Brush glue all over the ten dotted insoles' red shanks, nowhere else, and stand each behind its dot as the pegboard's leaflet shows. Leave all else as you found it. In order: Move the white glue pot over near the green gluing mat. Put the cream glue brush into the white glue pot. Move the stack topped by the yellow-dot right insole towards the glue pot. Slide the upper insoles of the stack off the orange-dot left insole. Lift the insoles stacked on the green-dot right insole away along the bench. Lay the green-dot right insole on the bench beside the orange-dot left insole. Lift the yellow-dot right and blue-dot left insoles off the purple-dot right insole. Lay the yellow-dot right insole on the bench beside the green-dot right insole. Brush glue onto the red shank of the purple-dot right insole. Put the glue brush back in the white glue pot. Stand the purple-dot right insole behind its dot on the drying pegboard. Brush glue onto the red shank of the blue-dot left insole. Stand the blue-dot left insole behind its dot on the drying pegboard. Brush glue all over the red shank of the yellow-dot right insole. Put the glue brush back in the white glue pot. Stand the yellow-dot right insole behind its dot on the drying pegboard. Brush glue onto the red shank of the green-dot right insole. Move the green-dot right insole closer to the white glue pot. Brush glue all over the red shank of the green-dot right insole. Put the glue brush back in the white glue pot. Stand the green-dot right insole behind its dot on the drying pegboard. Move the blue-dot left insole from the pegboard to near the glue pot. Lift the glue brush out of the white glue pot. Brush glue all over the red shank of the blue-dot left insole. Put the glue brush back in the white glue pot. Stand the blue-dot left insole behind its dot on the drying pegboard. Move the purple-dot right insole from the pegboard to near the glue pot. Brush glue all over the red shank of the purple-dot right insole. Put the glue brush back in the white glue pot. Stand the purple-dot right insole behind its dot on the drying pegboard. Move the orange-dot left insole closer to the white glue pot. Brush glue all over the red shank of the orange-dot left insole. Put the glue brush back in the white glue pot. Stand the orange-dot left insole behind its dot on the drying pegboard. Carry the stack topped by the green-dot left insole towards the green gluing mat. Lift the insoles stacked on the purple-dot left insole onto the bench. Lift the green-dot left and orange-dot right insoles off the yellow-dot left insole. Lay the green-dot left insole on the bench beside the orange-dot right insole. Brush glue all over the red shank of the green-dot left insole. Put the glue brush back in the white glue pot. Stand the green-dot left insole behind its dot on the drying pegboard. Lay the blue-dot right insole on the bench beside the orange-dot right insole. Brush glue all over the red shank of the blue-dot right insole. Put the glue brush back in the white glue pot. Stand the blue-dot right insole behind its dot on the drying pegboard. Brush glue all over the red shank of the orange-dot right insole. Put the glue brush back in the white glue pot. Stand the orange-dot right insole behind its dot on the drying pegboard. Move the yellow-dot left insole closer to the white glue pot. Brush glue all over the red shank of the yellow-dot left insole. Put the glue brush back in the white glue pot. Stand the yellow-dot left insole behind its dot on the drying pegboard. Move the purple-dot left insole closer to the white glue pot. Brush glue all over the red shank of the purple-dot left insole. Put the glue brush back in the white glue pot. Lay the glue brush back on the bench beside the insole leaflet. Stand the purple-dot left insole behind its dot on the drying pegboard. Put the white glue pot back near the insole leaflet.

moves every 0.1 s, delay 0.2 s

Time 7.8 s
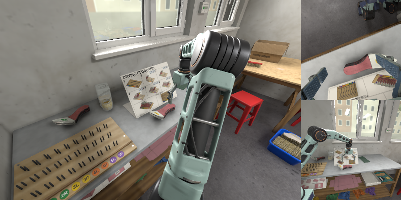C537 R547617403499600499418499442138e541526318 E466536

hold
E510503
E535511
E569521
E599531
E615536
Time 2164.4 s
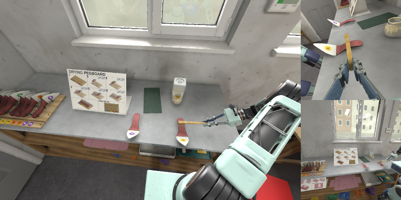C549 R594678353417555504504500600013e610573311 E506549

R504503499502500500500
R507506498504499499500
R508507498505499499500
R507507498505499499500
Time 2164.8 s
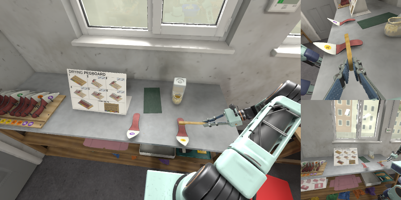C549 R595679352417555505504498600013e610573311 E506549

R504509499
R499512500
R485509501
R474503502
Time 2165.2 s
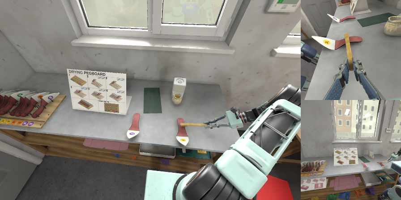C549 R597682352417556507503492600013e612576310 E506549

R481501501
R498502500500500499500
R516502499
R528500498
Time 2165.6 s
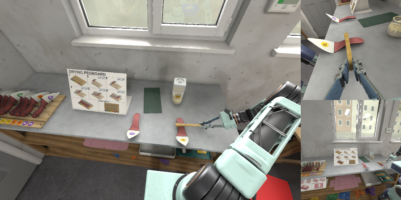C549 R590685352417556507503492600013e611575311 E506549

R534499497
R530500498500501499500
R504499500
R477497501
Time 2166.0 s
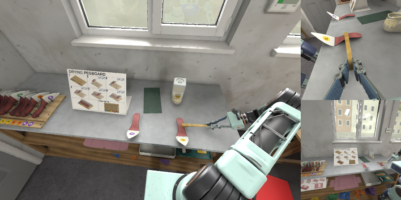C549 R602685352418557507503492600013e613580309 E506549

R464498502
R466500502
R482502501
R498502501500499500500
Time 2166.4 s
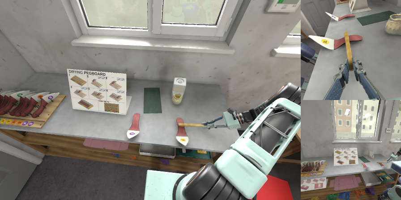C549 R595685352418557508504492600013e611575310 E506549

R515501499
R527500498
R535500498500501499500
R530500498
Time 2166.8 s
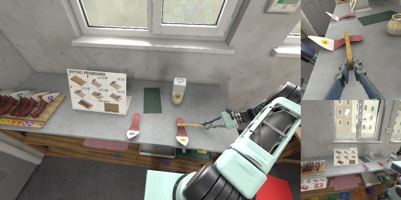C549 R594685352419558507503492600013e611575311 E506549

R506498499
R477497501
R464498503
R466500503
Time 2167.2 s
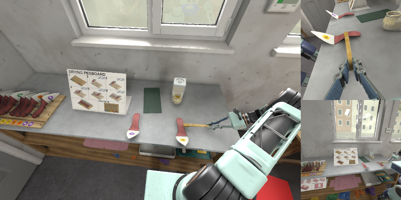C549 R601685352419558508504492600013e613579309 E506549

R482502501
R498502500500499500500
R515501499
R528501498500500499500
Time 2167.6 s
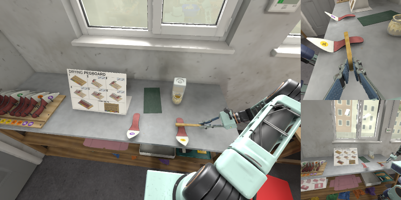C549 R590685352419559507503492600013e610572311 E506549

R534500498
R530499498
R505499499
R477497501
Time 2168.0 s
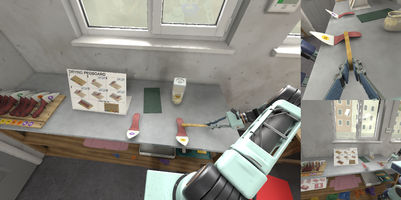C549 R602685352420559507503492600013e612577310 E506549

R464498503
R466500502
R481502501500500500500
R498502501500500499500
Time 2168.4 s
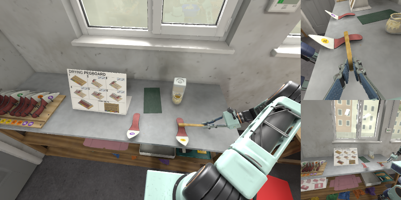C549 R593684352420560507503492600013e611573310 E506549

R516501499
R528500498
R534500498
R530500498500500499500
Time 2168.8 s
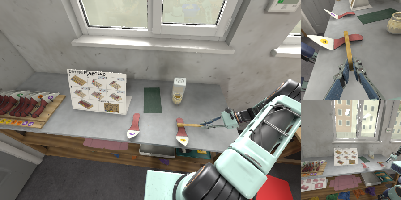C549 R594685352421560507503492600013e610572311 E506549

R505499499
R478497502
R464498503
R466500502500500500500
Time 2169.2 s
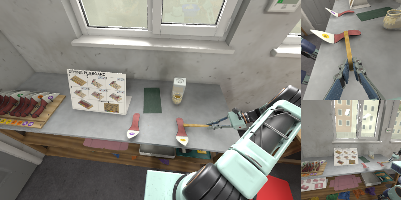C549 R602685351421561507503492600013e612577309 E506549

R481502501
R498502500500500500500
R515501499
R528500498500500499500
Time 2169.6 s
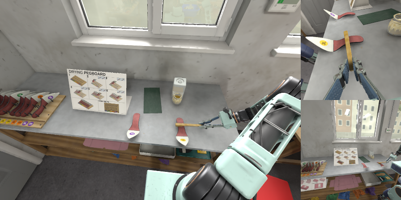C549 R590685352421561507503492600013e609570311 E506549

R534500498
R531500498
R505499499
R477497501
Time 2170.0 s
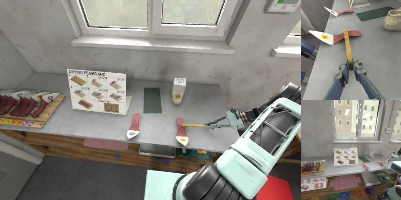C549 R602685352422562507503492600013e611574310 E506549

R464498503
R467500502
R481502501500500500500
R497502500500500499500
